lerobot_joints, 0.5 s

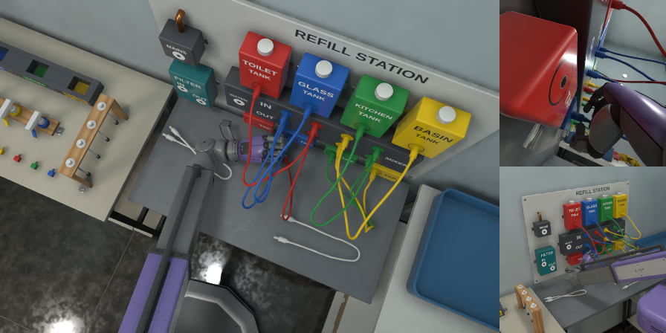R joints -3 61 250 -109 -91 131, 751 -186 891, 29 -90 -33, -8 -37 93, 8, tips 17 29 104, 18 67 105, 6 36 87, -9 33 81, -18 32 71. Torso joints 709. Base. Camera 377 -174 2017, 25 6 -97, 23 -97 -1
{"j1.pos": -2.7, "j2.pos": 60.8, "j3.pos": 250.2, "j4.pos": -108.8, "j5.pos": -91.3, "j6.pos": 131.2, "grip.pos": 8, "thumb_x.pos": 17.4, "thumb_y.pos": 28.8, "thumb_z.pos": 104.3, "index_x.pos": 17.7, "index_y.pos": 66.6, "index_z.pos": 105.3, "middle_x.pos": 6.1, "middle_y.pos": 36.3, "middle_z.pos": 87.5, "ring_x.pos": -8.9, "ring_y.pos": 32.9, "ring_z.pos": 81.1, "little_x.pos": -17.8, "little_y.pos": 32.3, "little_z.pos": 70.9, "t1.pos": 708.6, "forward.pos": 0.0, "left.pos": 0.0, "turn_left.pos": 0.0}

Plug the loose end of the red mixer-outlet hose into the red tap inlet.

{"j1.pos": -6.3, "j2.pos": 60.7, "j3.pos": 204.7, "j4.pos": -98.7, "j5.pos": -80.1, "j6.pos": 117.0, "grip.pos": 8, "thumb_x.pos": 17.9, "thumb_y.pos": 27.9, "thumb_z.pos": 103.7, "index_x.pos": 17.6, "index_y.pos": 66.3, "index_z.pos": 105.2, "middle_x.pos": 6.1, "middle_y.pos": 36.3, "middle_z.pos": 86.4, "ring_x.pos": -9.1, "ring_y.pos": 31.8, "ring_z.pos": 78.2, "little_x.pos": -18.2, "little_y.pos": 32.7, "little_z.pos": 70.3, "t1.pos": 708.6, "forward.pos": 0.3, "left.pos": 0.0, "turn_left.pos": 0.0}
